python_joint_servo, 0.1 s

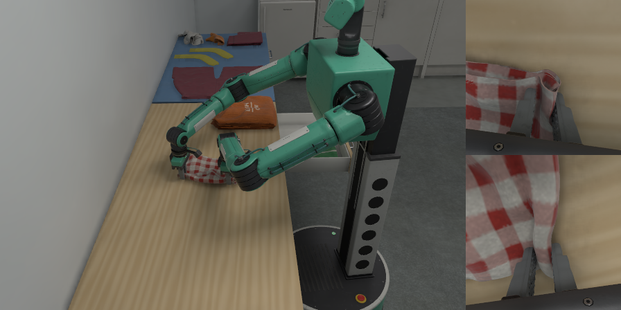R joints 60 20 -79 63 63 -81 62, 678 -148 795, -2 -6 -100, 32 95 -6, 18. L joints 66 8 -102 88 -114 71 -112, 476 -82 796, -1 -7 -100, 31 95 -7, 19. Torso joints 716. Base. Camera 566 1330 1896, -6 -82 -57, -100 10 -3
right.servo_j([1.054, 0.351, -1.378, 1.106, 1.106, -1.415, 1.085])
right.gripper.move(0.018)
left.servo_j([1.148, 0.138, -1.778, 1.538, -1.981, 1.244, -1.961])
left.gripper.move(0.019)
torso.move(0.716)
base.move(0.000, 0.000, 0.000)

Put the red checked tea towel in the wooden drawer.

right.servo_j([1.050, 0.358, -1.378, 1.108, 1.106, -1.411, 1.081])
right.gripper.move(0.011)
left.servo_j([1.146, 0.128, -1.782, 1.530, -1.981, 1.249, -1.958])
left.gripper.move(0.011)
